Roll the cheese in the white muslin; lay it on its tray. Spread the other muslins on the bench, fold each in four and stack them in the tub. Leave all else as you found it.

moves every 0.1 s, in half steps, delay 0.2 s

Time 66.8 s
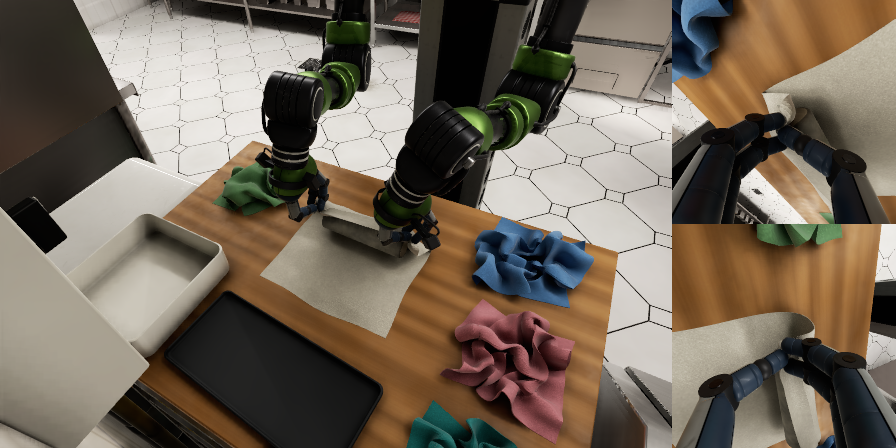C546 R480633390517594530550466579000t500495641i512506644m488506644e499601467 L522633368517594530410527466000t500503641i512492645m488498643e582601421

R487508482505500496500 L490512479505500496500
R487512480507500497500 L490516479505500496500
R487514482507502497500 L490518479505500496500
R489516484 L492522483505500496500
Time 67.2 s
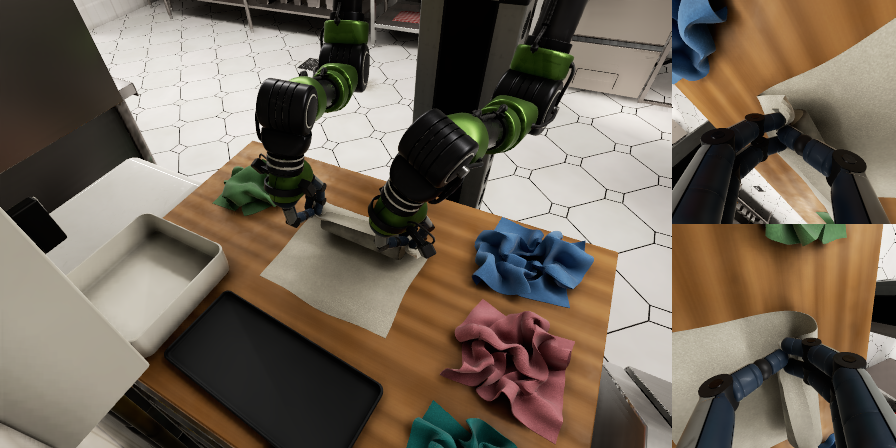C546 R478634387519593533550462578000t500495641i512506644m488506644e497599464 L521633365518593533410530467000t500503641i512492645m488498642e579599417

R491516487504500498500 L494522487
R494516491 L498520492504500498500
R494512494503500499500 L500518496
R498508496
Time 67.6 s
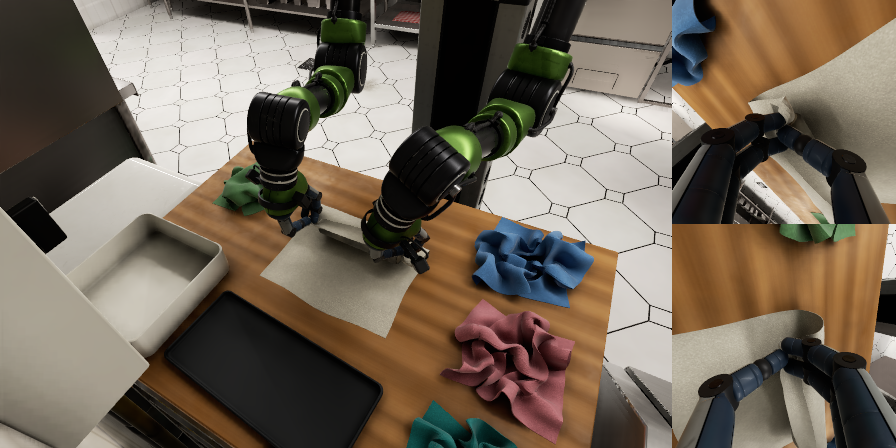C546 R476636384520591536549459577000t500495641i512506644m488506644e496597460 L519635362520591536411532468000t500503641i512492645m488499641e576597413

hold
R502504501500500500500
R501502503 Lm500509497
hold
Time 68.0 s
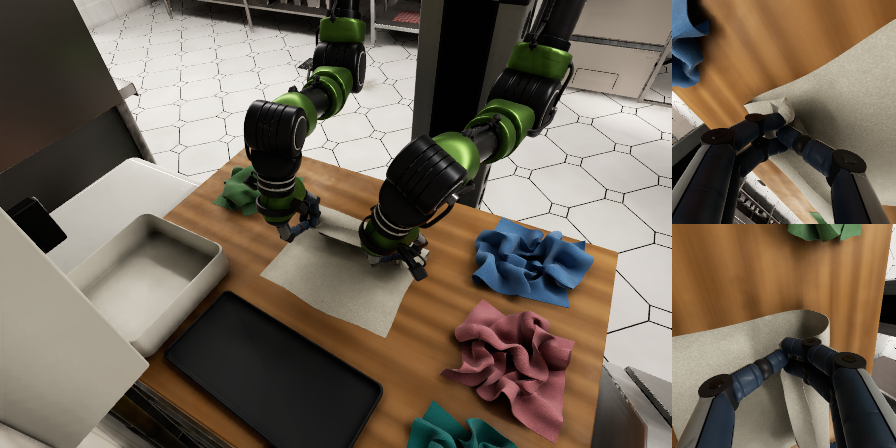C546 R476638383521591537549458576000t500495641i512506644m488506644e495596458 L518636361520591537411533468000t500502641i512492645m488499641e576596412

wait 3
R500500500 L504506500
R498500496 L502502497
R495498492 L499500490
R494498491t500514493i500488495m500488495 L497498486t500484491m500509496
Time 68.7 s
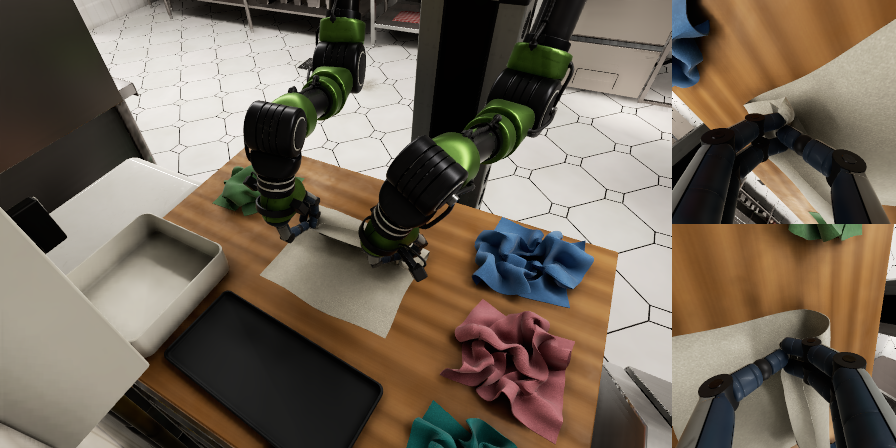C546 R476638383521591537549458576000t500495641i512506644m488506644e495596458 L518636360520591537411533468000t500502641i512492645m488499641e575596412

R492498490t500509496i500492497m500492497 L497500486t500489495i500512495m500505498
R494498491t500508497i500493497m500493497 L496500488t500502501i500502499m500495502
R494498491t500504499i500496499m500496499 L497502491t500511504i500495501m500488504
R494500494t500495502i500504501m500504501 L497500493t500513504i500494501m500487504
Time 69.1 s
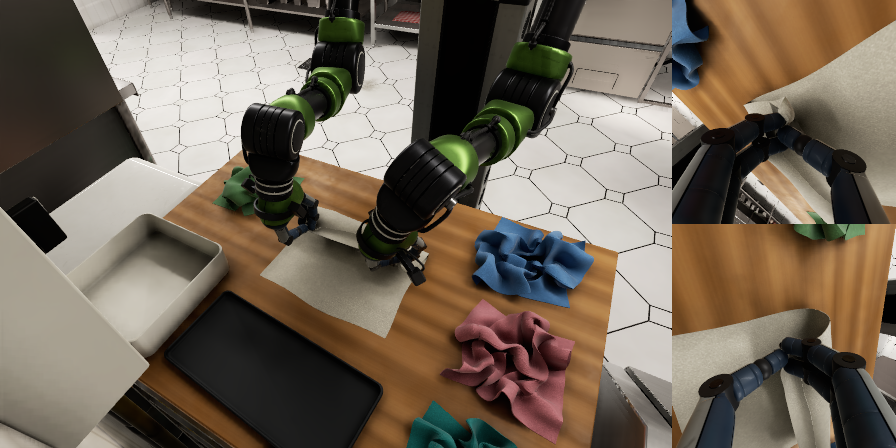C546 R475638381521591537549458576000t500495641i512506644m488506644e495596457 L517636358521590537411533468000t500503641i512492645m488499642e574595410

R494500494t500489504i500509502m500509502 L496500495t500514503i500492501m500484504
R497500493t500489504i500509502m500509502 L496500495t500507501
R497498493t500489502i500509501m500509501 L496500495t500505500i500495500
R497498493t500495501i500505501m500505501 L496502495t500504500i500495500m500497500
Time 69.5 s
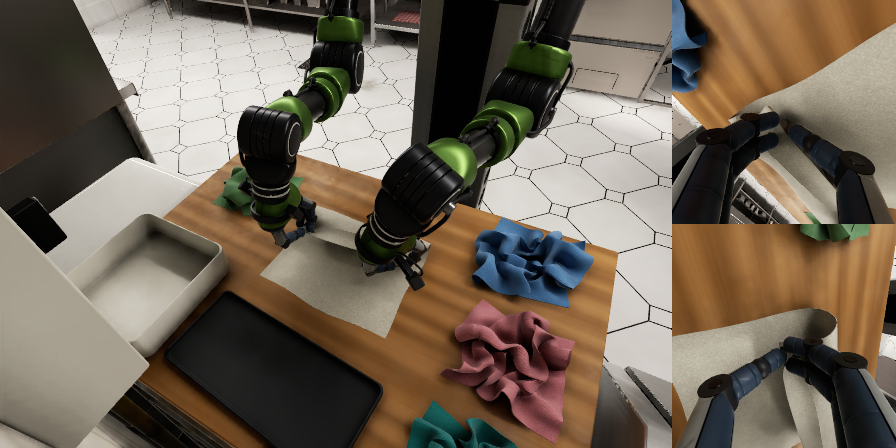C546 R474638380521591537549458576002t500490643i512510645m488510645e494595455 L517636357521591537411533468012t500515645i512486646m488486646e574594409

R497498493t500495500i500506500m500506500 L496502495
R497500493m500504500 L498502496t500503500i500496500m500498499
R495500492497500501500t500496500m500503500 L497500493497500501500
R494498491496500502500t500496500i500503500m500503500 L496498488496500502500t500503500i500497500m500497500
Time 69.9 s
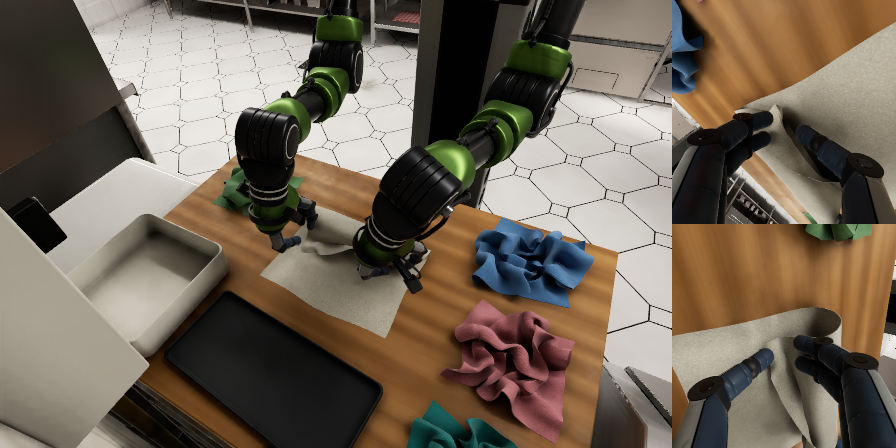C546 R473638379521591537549458576021t500481646i512518647m488518647e494594454 L516637355521591537411533468024t500521645i512480646m488480647e573594408

R490494486492500505500i500503500m500503500 L494494480492502505500m500497500
R486492481490500505500t500497500i500504500m500504500 L493490474490504508500t500504500i500496500m500496500
R484488480486500507500t500497500i500504500m500504500 L496486473486506510500
R483482482484500511500t500497500i500504500m500504500 L500484474485508512500t500504500i500496500m500496500
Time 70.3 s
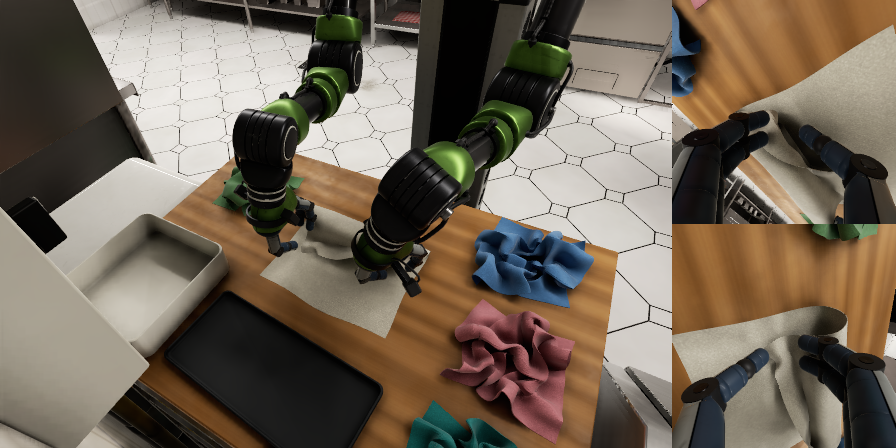C546 R472638377520591535549459577029t500476646i512522646m488522647e493593453 L515637354520591535411532468030t500524645i512477646m488477646e572593407

R483476489481502511500t500496500i500504500m500504500 L505480477483512515500
R483470494480504513500i500503500m500503500 L509476479480514516500t500503500i500497500m500497500
R481462500479508515500t500496500i500504500m500504500 L513470480479516518500
R481456504478508516500t500497500 L516466482479516518500t500502500i500498500m500498500
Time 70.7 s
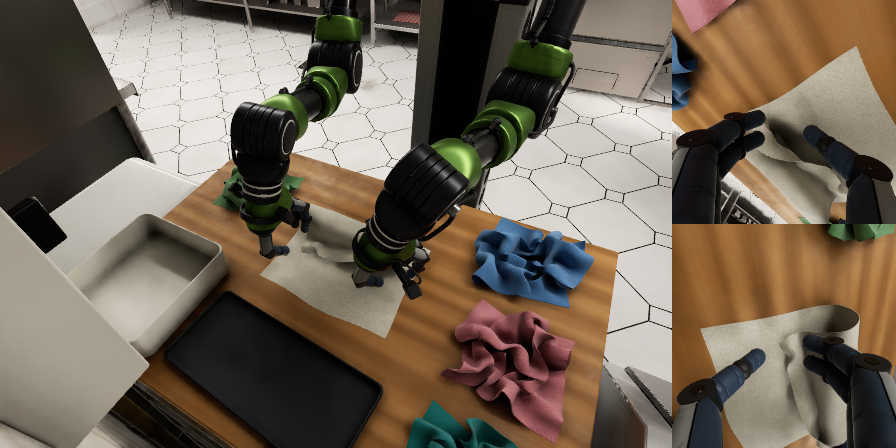C546 R469636373516595528551468580038t500472646i512527646m488527647e493594454 L514635349516595528408524470038t500528645i512473646m488473646e573593407

R481454507479510515500t500496500i500503500m500503500 L520464484480516516500
R483456508480510513500i500503500m500503500 L519466489481516514500
R486464507484508511500 L515472491484514511500
R490472508487506509500 L513478494488512507500
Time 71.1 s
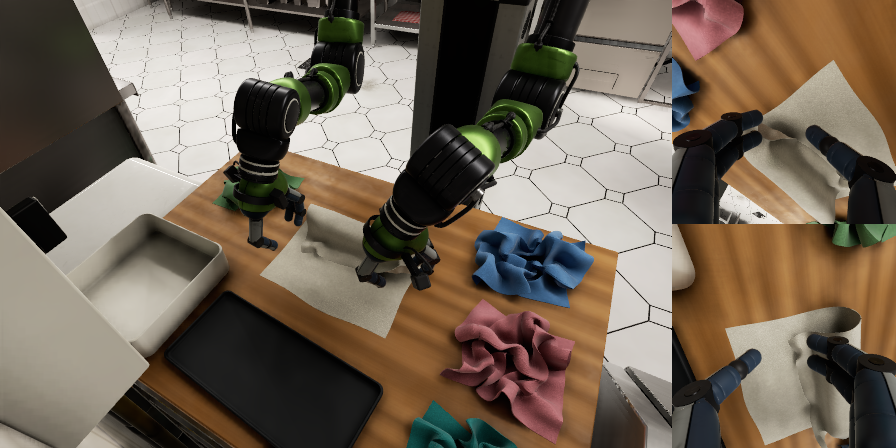C546 R466630373509598516556482581046t500468646i512531646m488531647e494596458 L516630345509598516404513475043t500531645i512471647m488471646e577596409

R494482506
L504492500496504502500
L502496501
R501498503
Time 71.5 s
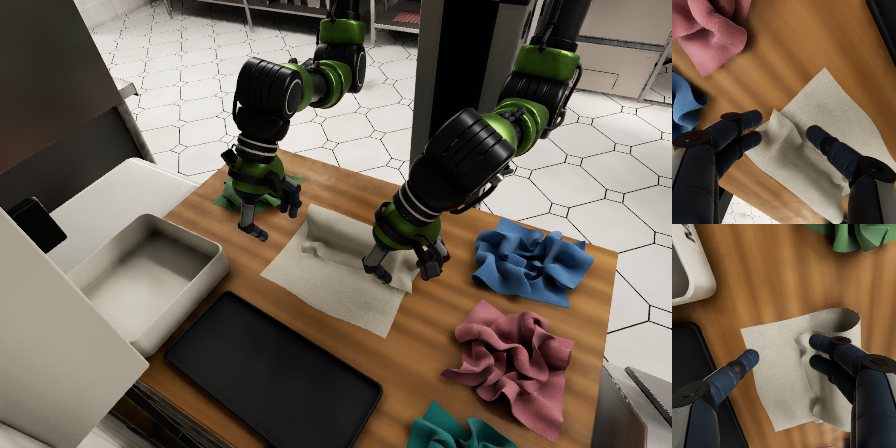C546 R464625374505600508560491579049t500466646i512533646m488533647e495598461 L519626344505600508402506481043t500531645i512471647m488471646e579597411

hold
hold
R496498507500502500500t500499500 L501496506496502502500t500501500i500498500m500498500
R491496511499504502500t500498500i500501500m500501500 L502492508492506505500t500504500i500496500m500496500
R484494518499508502500 L500488514486512510500
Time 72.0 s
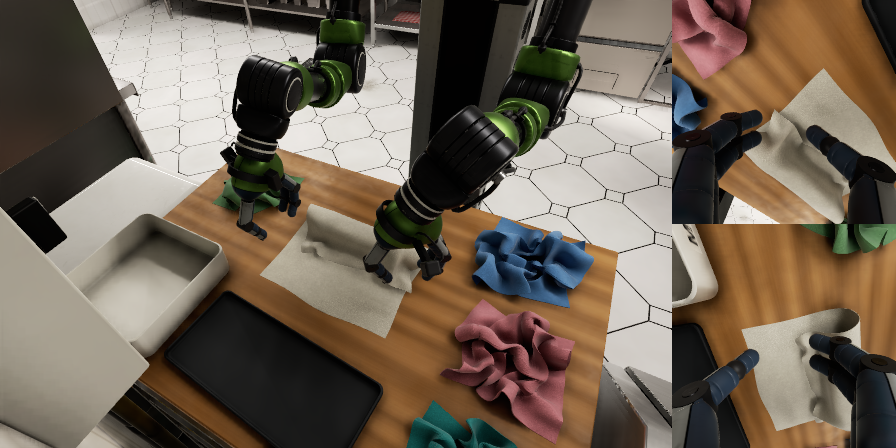C546 R464625374504600507560492579049t500466646i512533646m488533647e495598462 L519626344504600507402506482043t500531645i512471647m488471646e579597411

R479494525496510502500t500498500i500502500m500502500 L499484521480516513500t500504500i500496500m500496500
R475492532495512504500 L497482527474520514500t500504500i500496500m500496500
R471492534495512504500t500498500i500503500m500503500 L497480531469524516500t500504500i500496500m500496500
R470492535495514504500m500502500 L496482533466526516500t500504500i500496500m500496500
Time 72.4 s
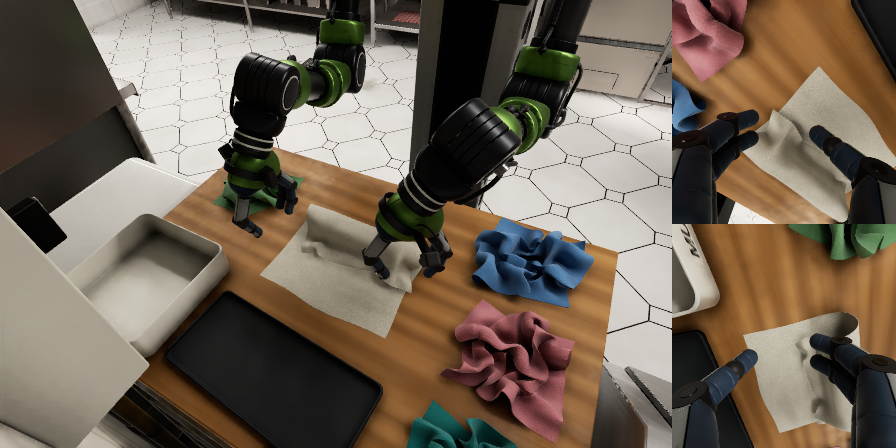C546 R462624376504600507563492577052t500465646i512534646m488534647e495599463 L518625345501600501401501487050t500534645i512467647m488467646e581599414

R470492535495514504500t500498500i500503500m500502500 L494484532466526516500t500504500i500496500m500496500
R471492534495512504500m500502500 L493486533464524515500t500504500i500495500m500495500
R474492533495512504500t500498500i500502500m500502500 L490488534464524515500t500504500
R478494531495510504500m500502500 L489492536464524512500t500504500i500496500m500496500
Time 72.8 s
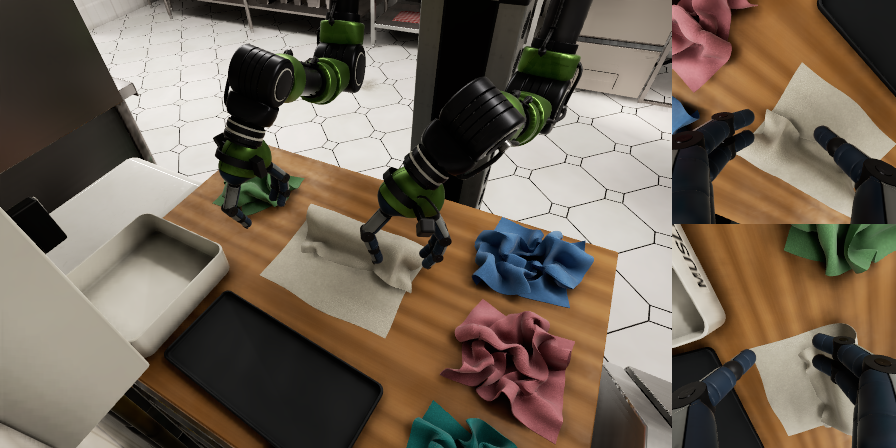C546 R457623381502600503568496573056t500463646i512536646m488536647e495600467 L517622349491598484400491501060t500539645i512462647m488462646e586603423

R481494530495510504500t500498500i500502500m500502500 L489496536462524511500t500504500i500496500m500496500
R482496529495510504500 L488498537460524510500t500504500i500495500m500495500
R484496528495510504500t500498500i500502500m500502500 L484500540460522510500t500503500
R485498526493510503500 L481502540460522510500t500504500i500496500m500496500
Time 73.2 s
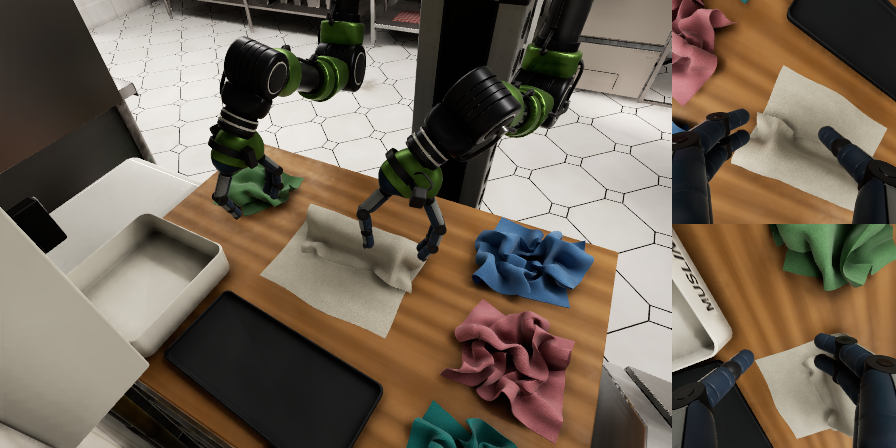C546 R453622385500600500573499569060t500461646i512538646m488538647e495602471 L515620354482593467402486516069t500544645i512458647m488458646e592605432

R487498527493508503500t500498500i500502500m500502500 L477504543459520509500t500504500i500496500m500496500
R487498527493508503500m500502500 L476506544460520507500t500505500i500495500m500495500
R488496526495508504500t500498500i500502500m500502500 L474504545458520506500
R491498525495508504500m500502500 L474506545458518506500t500504500i500496500m500496500
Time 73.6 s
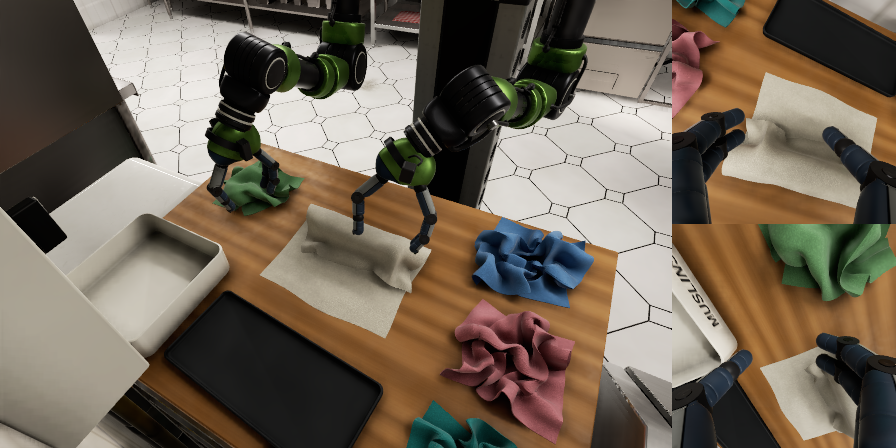C546 R450622389499600497576503565063t500459646i512540646m488540647e496603474 L512621359472582451406487530078t500548645i512453647m488453647e599607441

R492498523495506504500t500498500i500502500m500502500 L472506544456518505500t500504500i500496500m500496500
R493498522496506502500 L473508542456516505500
R494498520496506502500t500498500i500502500m500502500 L473508538456514505500t500503500i500497500m500497500
R494498517496506502500 L476514534455514507500
